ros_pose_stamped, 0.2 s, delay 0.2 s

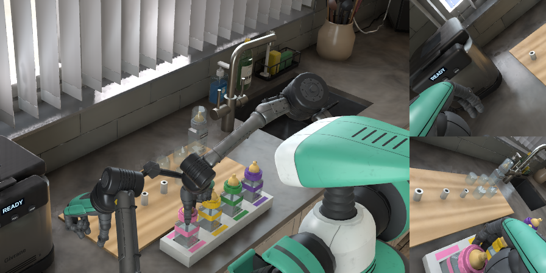R 421 30 123, 1 1 -100, 60 -80 0, 41, tips 15 17 124, 23 73 125, 5 73 125, -10 43 56, -22 41 51. L 427 336 223, -1 0 -100, -100 -1 1, 34, tips 15 -22 124, 23 -71 125, 6 -71 125, -10 -40 66, -22 -39 59. Base. Camera -411 1057 1131, 53 -68 -51, -76 -64 7
right_pose: {position: {x: 0.4215, y: 0.0299, z: 0.1233}, orientation: {x: -0.948, y: -0.317, z: -0.006, w: 0.004}}
right_gripper: {position: 0.0408}
right_thumb: {thumb_x: 0.0146, thumb_y: 0.0173, thumb_z: 0.1243}
right_index: {index_x: 0.0233, index_y: 0.0733, index_z: 0.1249}
right_middle: {middle_x: 0.0054, middle_y: 0.0728, middle_z: 0.1248}
right_ring: {ring_x: -0.0101, ring_y: 0.0429, ring_z: 0.0560}
right_little: {little_x: -0.0218, little_y: 0.0415, little_z: 0.0510}
left_pose: {position: {x: 0.4268, y: 0.3358, z: 0.2228}, orientation: {x: 0.712, y: -0.702, z: -0.002, w: 0.003}}
left_gripper: {position: 0.0339}
left_thumb: {thumb_x: 0.0145, thumb_y: -0.0221, thumb_z: 0.1243}
left_index: {index_x: 0.0233, index_y: -0.0713, index_z: 0.1253}
left_middle: {middle_x: 0.0061, middle_y: -0.0708, middle_z: 0.1252}
left_ring: {ring_x: -0.0099, ring_y: -0.0403, ring_z: 0.0660}
left_little: {little_x: -0.0215, little_y: -0.0395, little_z: 0.0592}
base: {forward: 0.0000, left: 0.0000, turn_left: 0.000}

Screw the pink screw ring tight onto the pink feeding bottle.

right_pose: {position: {x: 0.4219, y: 0.0303, z: 0.1201}, orientation: {x: -0.991, y: 0.132, z: -0.004, w: 0.001}}
right_gripper: {position: 0.0260}
right_thumb: {thumb_x: 0.0178, thumb_y: 0.0434, thumb_z: 0.1183}
right_index: {index_x: 0.0220, index_y: 0.0604, index_z: 0.1220}
right_middle: {middle_x: 0.0055, middle_y: 0.0618, middle_z: 0.1213}
right_ring: {ring_x: -0.0102, ring_y: 0.0432, ring_z: 0.0559}
right_little: {little_x: -0.0214, little_y: 0.0415, little_z: 0.0509}
left_pose: {position: {x: 0.4276, y: 0.3358, z: 0.2229}, orientation: {x: 0.712, y: -0.702, z: -0.002, w: 0.003}}
left_thumb: {thumb_x: 0.0147, thumb_y: -0.0215, thumb_z: 0.1244}
left_index: {index_x: 0.0233, index_y: -0.0712, index_z: 0.1253}
left_middle: {middle_x: 0.0060, middle_y: -0.0712, middle_z: 0.1252}
left_ring: {ring_x: -0.0099, ring_y: -0.0404, ring_z: 0.0661}
left_little: {little_x: -0.0213, little_y: -0.0395, little_z: 0.0592}
base: {forward: 0.0000, left: 0.0001, turn_left: 0.000}
